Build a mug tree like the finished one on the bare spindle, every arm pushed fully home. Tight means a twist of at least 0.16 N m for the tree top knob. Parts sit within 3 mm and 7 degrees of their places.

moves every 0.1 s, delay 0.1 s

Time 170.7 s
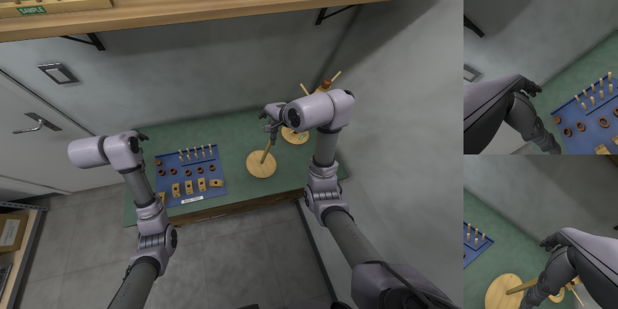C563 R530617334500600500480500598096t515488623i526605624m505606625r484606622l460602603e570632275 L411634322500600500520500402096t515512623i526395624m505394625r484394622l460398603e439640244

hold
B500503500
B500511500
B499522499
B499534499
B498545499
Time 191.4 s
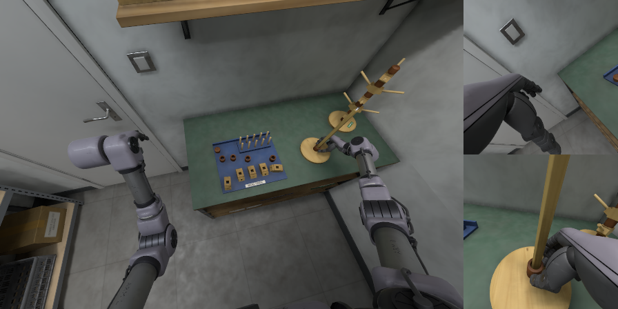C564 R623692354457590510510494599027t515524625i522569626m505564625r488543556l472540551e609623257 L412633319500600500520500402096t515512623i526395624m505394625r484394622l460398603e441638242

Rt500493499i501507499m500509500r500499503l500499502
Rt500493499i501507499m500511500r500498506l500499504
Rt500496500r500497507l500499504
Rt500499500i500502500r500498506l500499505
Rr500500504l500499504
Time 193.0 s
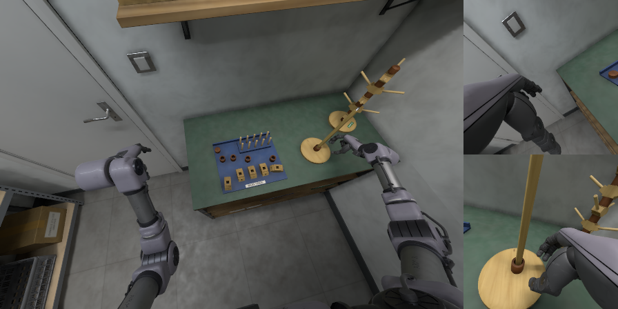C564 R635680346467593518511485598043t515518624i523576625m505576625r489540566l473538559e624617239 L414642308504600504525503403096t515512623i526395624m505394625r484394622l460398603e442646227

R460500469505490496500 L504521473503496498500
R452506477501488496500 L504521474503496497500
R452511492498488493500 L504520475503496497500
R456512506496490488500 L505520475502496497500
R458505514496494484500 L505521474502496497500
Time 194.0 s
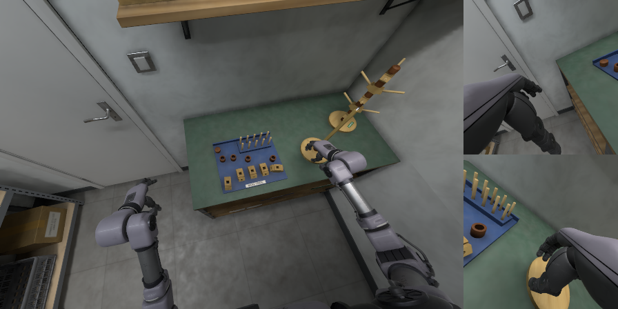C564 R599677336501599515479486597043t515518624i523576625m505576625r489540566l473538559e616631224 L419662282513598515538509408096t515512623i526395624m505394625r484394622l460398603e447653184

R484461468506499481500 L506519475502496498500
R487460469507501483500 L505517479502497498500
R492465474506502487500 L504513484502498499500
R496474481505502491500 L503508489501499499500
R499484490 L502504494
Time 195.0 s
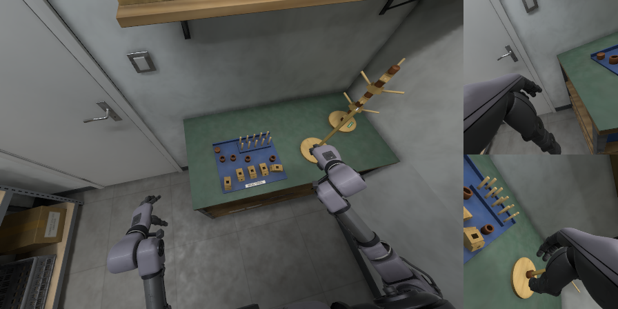C564 R591653318534590526474482595043t515518624i523576625m505576625r489540566l473538559e616632211 L423673269516597520545511411096t515512623i526395624m505394625r484394622l460398603e452648163

R500499500 L500498501
R500494500e498496500 L500494500e502495501
R500488500e498489499 L500488500e502487500
R500482500e498482499 L500482500e501480500
R500477500e500478500 L500477500e500478501
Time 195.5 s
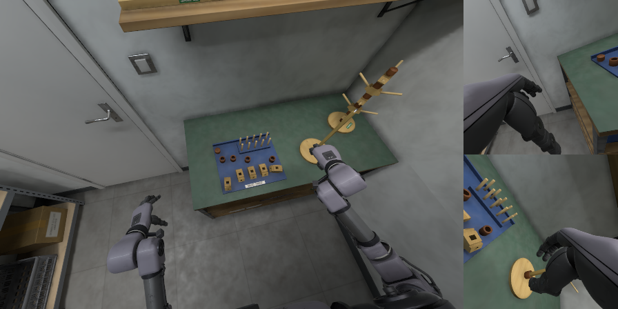C564 R592654320534590526474482595043t515518624i523576625m505576625r489540566l473538559e618633214 L424673270516597520545511411096t515512623i526395624m505394625r484394622l460398603e455650165

R500472500e504474502 L500472500e500478502
R500472500e505474502 L500472500e500478501
R500476500e502476501 L500476500e500478501
R500479500e500478500 L499479500e500478500
R500479500e500479500 L499479500e501478500
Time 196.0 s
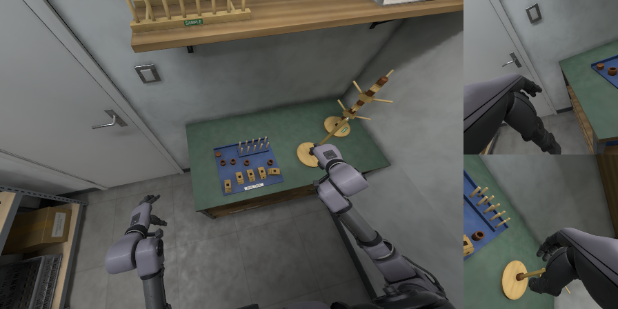C563 R591651322534590526474482595043t515518624i523576625m505576625r489540566l473538559e617630215 L422669272516597520545511411096t515512623i526395624m505394625r484394622l460398603e452649167

R500477500e500478500 L500477500e501478500
R500478500e500478500 L500478500e501478500
R500478500e500478499 L500479500e501478500
R501479500e499479499 L500479500e501478500
R501479500e499479499 L500479500e501478500
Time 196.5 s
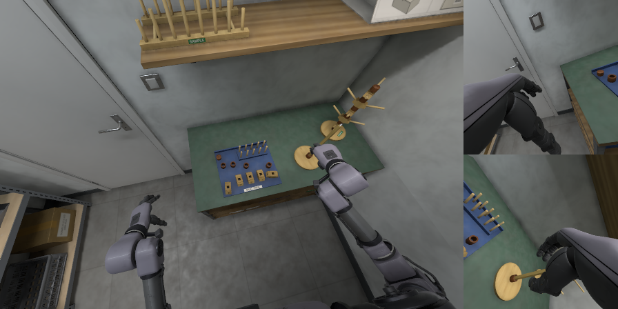C564 R592651319534590526474482595043t515518624i523576625m505576625r489540566l473538559e618631213 L424670270516597520544511411096t515512623i526395624m505394625r484394622l460398603e454649165

R500478500e500478500 L500477500e501478500
R500478500e500478500 L500478500e501478500
R500478500e499479499 L500479500e501478500
R500481500e496481498 L500482500e501477499
R500487500e493486496 L500487500e501479498
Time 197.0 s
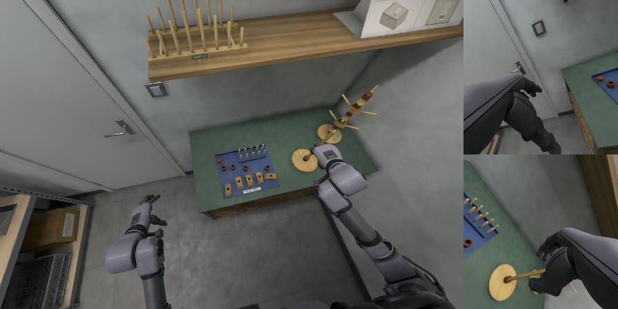C564 R592652322534590527472482594043t515518624i523576625m505576625r489540566l473538559e621631216 L425671269515597520547511412096t515512623i526395624m505394625r484394622l460398603e458650164

R500494500 L500493499
hold
L500500500
hold
hold
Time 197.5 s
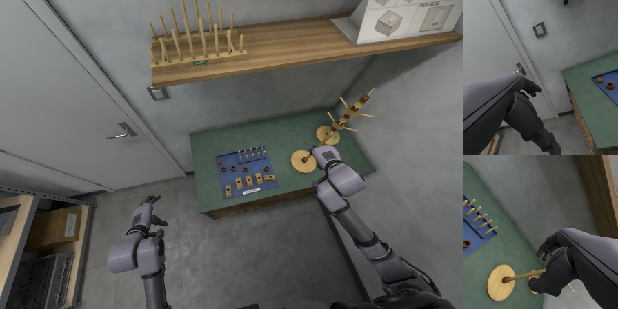C564 R594654321534590526474483595043t515518624i523576625m505576625r489540566l473538559e619632214 L426673271516597520545511411096t515512623i526395624m505394625r484394622l460398603e456648166

hold
B500500497
B501500492
B503501484
B505502476
B506503468
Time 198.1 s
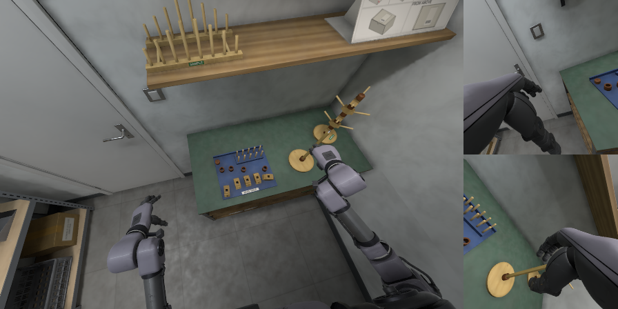C563 R597650317534590526475482595043t515518624i523576625m505576625r489540566l473538559e620628211 L428669269516597520544511411096t515512623i526395624m505394625r484394622l460398603e458645163

B506503462
B507503455
B509504448
B510504442
B511505436
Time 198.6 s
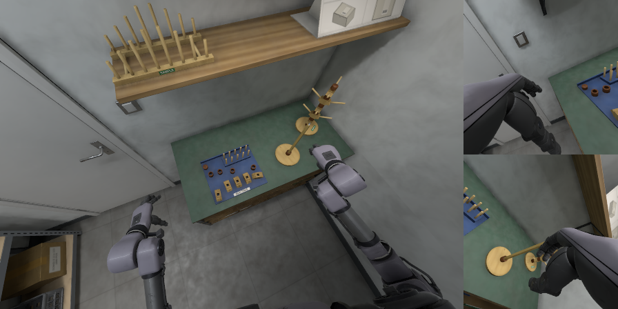C564 R594655319534590526475482595043t515518624i523576625m505576625r489540566l473538559e618633214 L425674270516597520544511411096t515512623i526395624m505394625r484394622l460398603e456650163

B512505432
B513505427
B513505424
B514506418
B515506416
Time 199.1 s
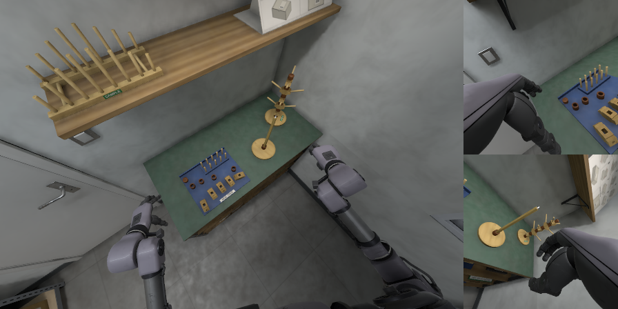C564 R597651314534590525476482596043t515518624i523576625m505576625r489540566l473538559e619629209 L428670268516597519542511410096t515512623i526395624m505394625r484394622l460398603e456646160

B515506412
B515506411
B515506411
B516506410
B516506411
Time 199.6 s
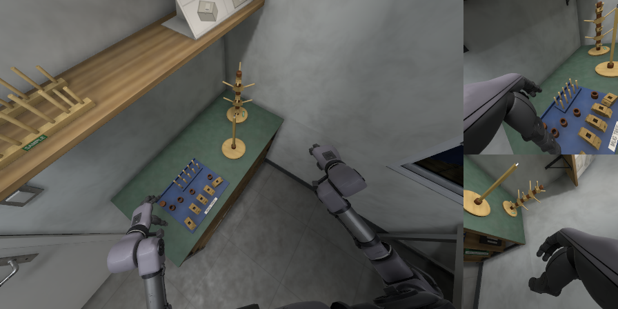C564 R597654319534590526475482595043t515518624i523576625m505576625r489540566l473538559e621632215 L429673271516597519544511411096t515512623i526395624m505394625r484394622l460398603e459649163

B516506412
B515506414
B514506417
B514506419
B513505423
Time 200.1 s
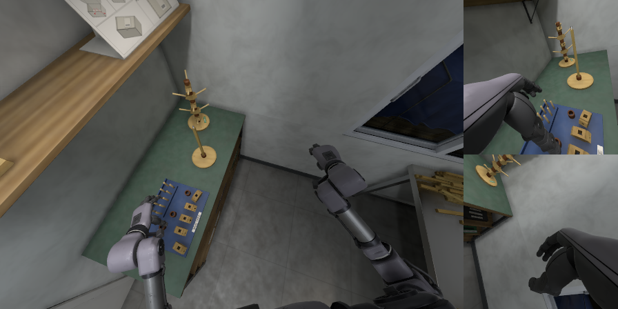C563 R594658322534590525477482596043t515518624i523576625m505576625r489540566l473538559e617636217 L425677277516597519542511410096t515512623i526395624m505394625r484394622l460398603e454653169

B513505428
B512505430
B511505436
B510504442
B509504448
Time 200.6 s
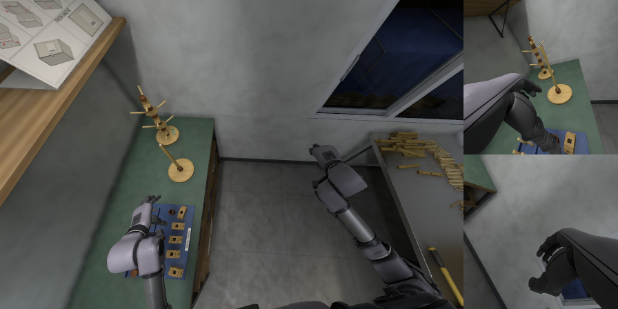C564 R596651320534590525476482595043t515518624i523576625m505576625r489540566l473538559e619629215 L427670274516597519543511410096t515512623i526395624m505394625r484394622l460398603e456646166

B508503454
B506503462
B505502469
B504502476
B503501483
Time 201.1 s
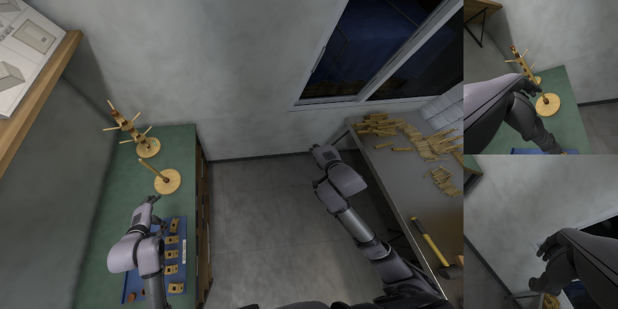C564 R594655319534590526474482595043t515518624i523576625m505576625r489540566l473538559e620633213 L426673268516597520545511411096t515512623i526395624m505394625r484394622l460398603e458650162

B502501491
hold
hold
hold
hold
hold
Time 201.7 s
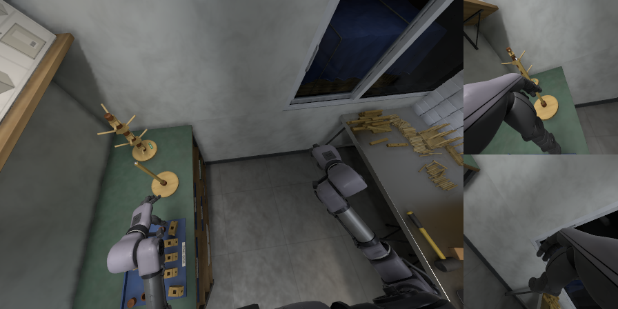C564 R593654319534590527473482595043t515518624i523576625m505576625r489540566l473538559e620633213 L426673267515597520546511412096t515512623i526395624m505394625r484394622l460398603e458649162

hold
Lr501508501l500501501
Lr503538496l504520506
Lr505563470l511551498
Lr504555450l512562471
Lr502530453l508543452
Lr500506471l503516461
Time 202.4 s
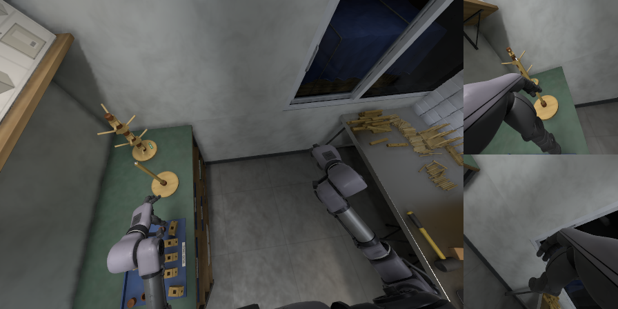C564 R593654319534590526473482595043t515518624i523576625m505576625r489540566l473538559e619633213 L426673267515597520546511412096t515512623i526395624m505394625r489459585l473457591e458649162

Lr500500490l500501482
Lr500499495l500500495
L498506496500501499500t500497501i500503501m500503500l500499497
L495515489500503498500t500493501i499507501m500507500
L492527479499505497500t500490501i499510501m500510500
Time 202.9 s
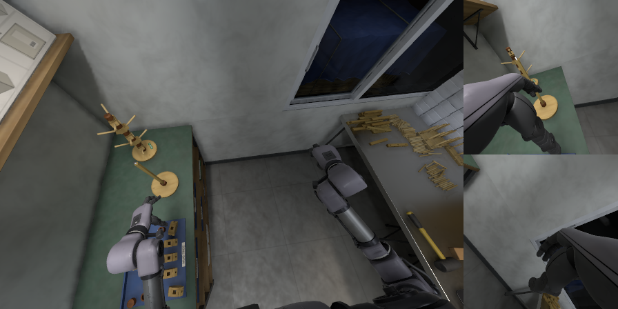C564 R593654319534590527473482595043t515518624i523576625m505576625r489540566l473538559e619633213 L426675266516597520545511411096t515511623i526396625m505395625r489460566l473463561e456649161

L491535471499507495500t500489501i499510500m500511500
L490539465499508493500t500490500i499510500m500511500
L489541461499508492500t500489500i499510500m500511500
L489540462500508492500t500489500i499511500m500511500
L489540462500508492500t500489500i499510500m500511500
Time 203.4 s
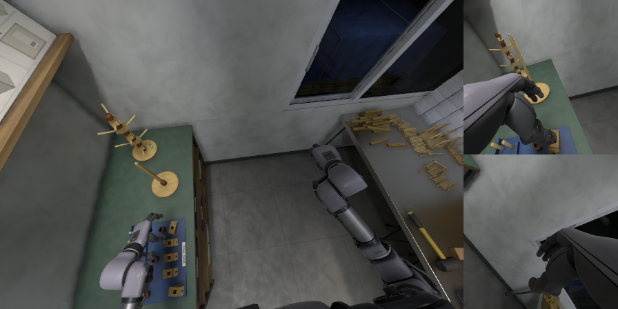C564 R593654319534590526473483595043t515518624i523576625m505576625r489540566l473538559e620633213 L421693250529595515534505406067t515494624i524413626m505412625r489460566l473462560e432636142

L487537462500508493500t500494500i499506500m500507500
L487535463500507493500t500495500i500501500m500502500r500500499l500500499
L488533466500506494500t500501500i500501500m500501500r500499500
L489532467499506494500t500498500i500504500m500504500r500500501
L490529467498505495500t500496500r500500501
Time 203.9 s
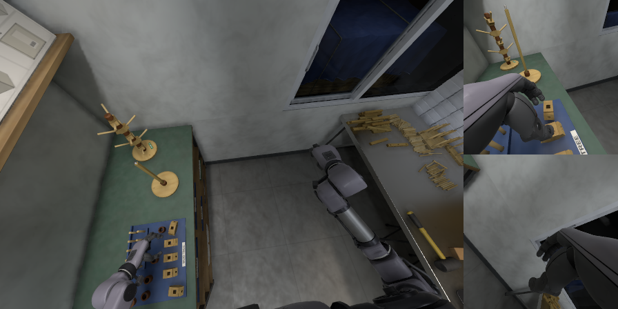C564 R593654319534590526473483595043t515518624i523576625m505576625r489540566l473538559e620633213 L416710233540591512523502403051t515486625i524420626m505420625r489460566l473462559e414622136

L491528466497504497500t500493499i500503499m500503499r500500499
L493525469497504498500t500499500i500501500m500501500r500500499
L496519476499503498500t500499500i500501500
L497510486500502498500
L499504494
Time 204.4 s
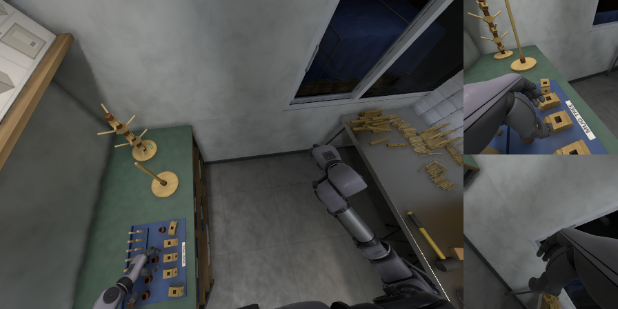C564 R593654319534590526473482595043t515518624i523576625m505576625r489540566l473538559e620633213 L412724216546588506516498401043t515483624i523424626m505424625r489460566l473462559e407619139

hold
hold
hold
L506508500
L512516501
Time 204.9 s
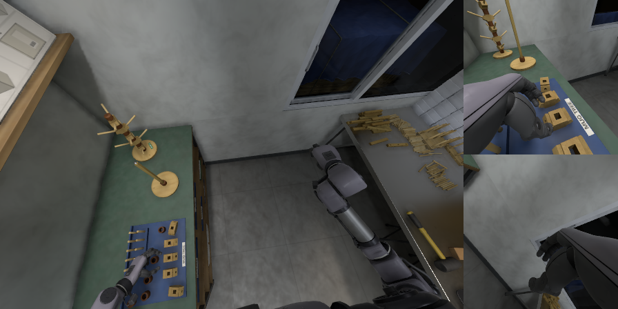C564 R593654319534590526473482595043t515518624i523576625m505576625r489540566l473538559e620633213 L412724215547588506516498401043t515482624i523425626m505424625r489460566l473462559e406619140

L517522502501501500500
L516524502t500498500i500502500m500502500
L513522501t500495500i499505500m500505500
L510518501500500501500i499505500
L505510501t500495500i499506500m500505500
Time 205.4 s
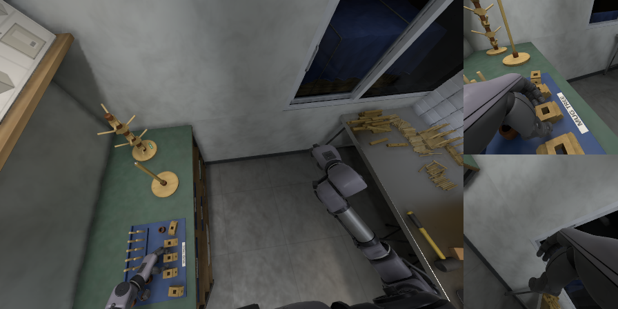C564 R593654319534590527473482595043t515518624i523576625m505576625r489540566l473538559e619633213 L420735216547588506515499401037t515480624i523428626m505427625r489460566l473462559e417629142

Lt500496500i499506500m500505500
Lt500496500i499506500m500505500
Lt500499500i500502500m500501500
Lt500491498i500504499m500502499r500500499
Lt501484496i500506498m500505498r500500497l500500497
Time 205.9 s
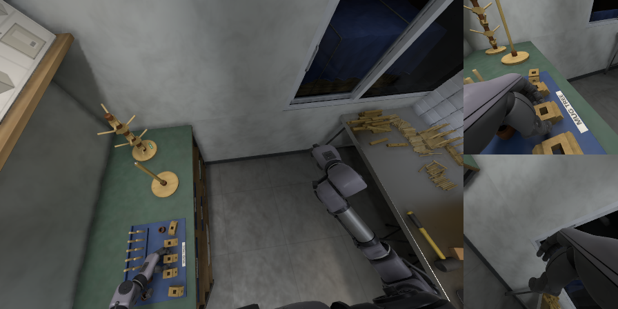C564 R593654319534590526473482595043t515518624i523576625m505576625r489540566l473538559e619633213 L420737216546588506515499401031t515478625i522432626m505431626r489460566l473462559e419631143

L500499500t501481495i499509497m500507497
L499491500r500500497
L498481501t502482496i499511497m500509497r500500497l500500498
L495473508500500499500l500500498
L492470517r500500497l500500498
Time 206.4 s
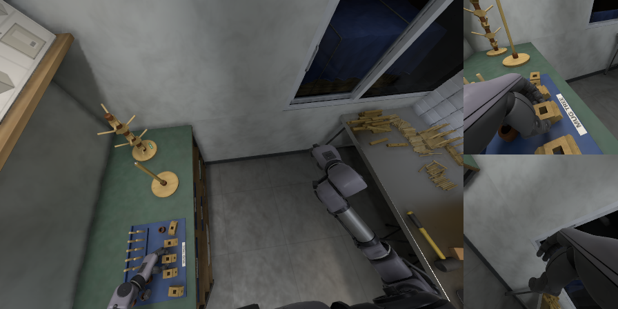C564 R593654319534590526473482595043t515518624i523576625m505576625r489540566l473538559e620633213 L420732216546588506515499401029t515476624i522432625m505431625r489460561l473462556e418629141

L488465527499500499500
L486460533499499498500r500499497l500499498
L486458537
L486458540500499498500
L485459541501498499500r500499498l500499498
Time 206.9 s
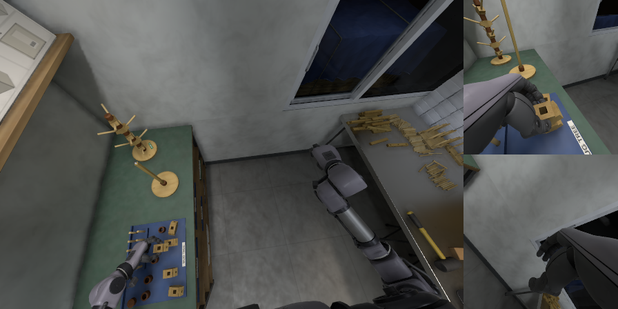C564 R593654319534590526473482595043t515518624i523576625m505576625r489540566l473538559e620633213 L413713232548587505516497401029t515476624i522432625m505432625r488459557l473461553e407621141

L482461541501498499500
L480463541501498499500
L479464541500498500500
L478464542500497500500
L478465541501497501500
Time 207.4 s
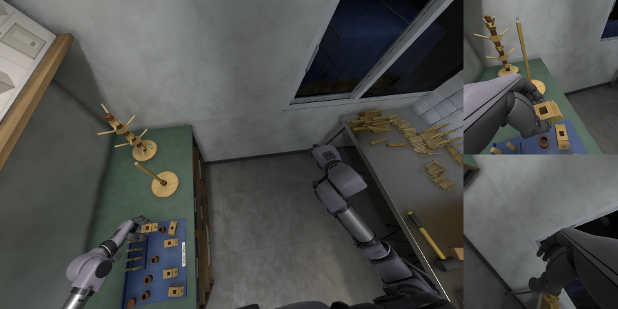C564 R593654319534590527473482595043t515518624i523576625m505576625r489540566l473538559e620633213 L403693253549587507519498402029t515476624i522432625m505432625r488458556l472461551e392615151

L478464542501497501500
L479464542500497501500
L480464542500497501500
L480463542500496501500
L481462541500496501500
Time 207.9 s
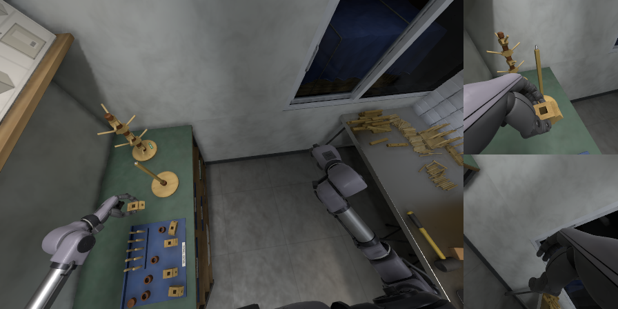C564 R593654319534590527473482595043t515518624i523576625m505576625r489540566l473538559e619633213 L392675274547588510524498403029t515476624i522432625m505432625r488458556l472461551e384613165

L482462540500497501500
L482460541500497501500t503481495r500499500l500499500
L483462540500496502500
L485465543501496502500
L488469544501496501500
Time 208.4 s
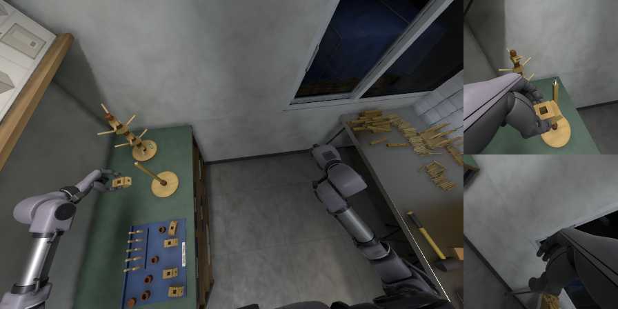C564 R593654319534590527473482595043t515518624i523576625m505576625r489540566l473538559e619633213 L383655295545588513530498405029t515476624i522432625m505432625r488457556l472460551e385620183

L494474540501497500500
L498482530
L501491516
hold
L500500500
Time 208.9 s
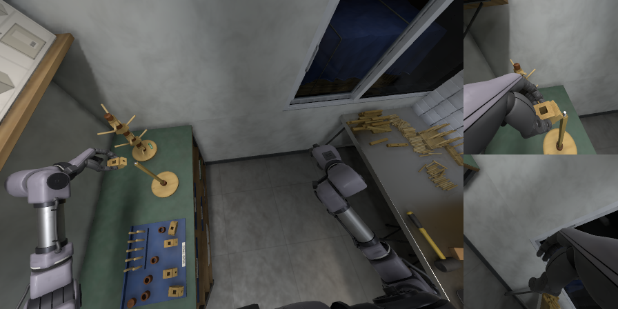C564 R593654319534590527473482595043t515518624i523576625m505576625r489540566l473538559e619633213 L381645310545588515533499406029t515476624i522432625m505432625r488457556l472460551e392628205

hold
hold
hold
L503506488500500502500
L507513476499500504500
L515524466499500506500
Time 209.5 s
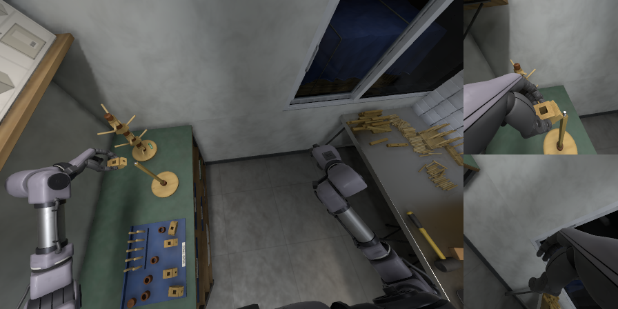C564 R593654320534590527473482595043t515518624i523576625m505576625r489540566l473538559e620633213 L381646309543589515533500406029t515476624i522432625m505432625r488457556l472460551e392628203

L523532466499500508500
L528539467498501509500
L529541469498501509500
L528541470498500509500
L527539471498500509500
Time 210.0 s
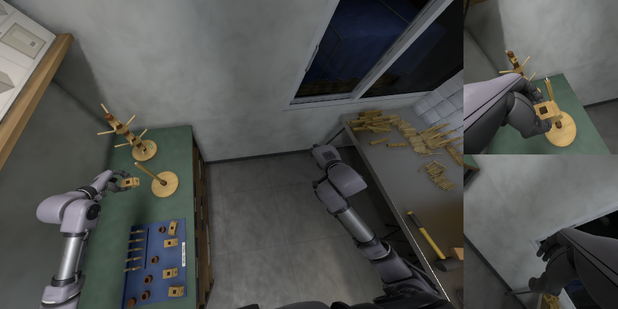C564 R593654319534590526473483595043t515518624i523576625m505576625r489540566l473538559e620633213 L392663292530594512533502406029t515476624i522432625m505432625r488457556l472460551e397633183

L522532476499500507500
L516523482499500505500
L508513489
hold
hold
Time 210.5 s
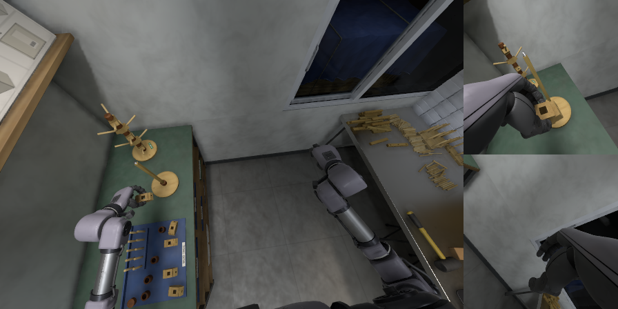C564 R593654319534590526473483595043t515518624i523576625m505576625r489540566l473538559e619633213 L401678281520597511533504406029t515476624i522432625m505432625r488457556l472460551e413643173

hold
B500500499
B499501489
B497503473
B496504460
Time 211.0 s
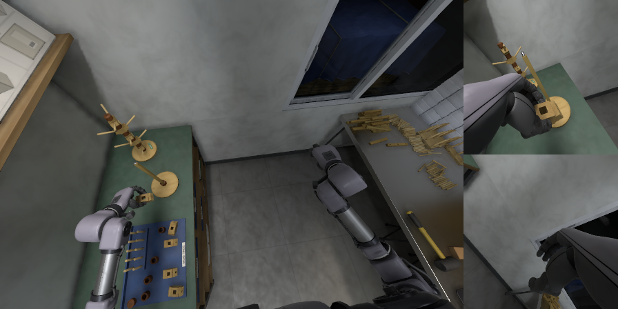C564 R594654319534590526473482595043t515518624i523576625m505576625r489540566l473538559e620633212 L402678281520597510532503405029t515476624i522432625m505432625r488457556l472460551e413643173

B496504460
B498503473
hold
hold
hold
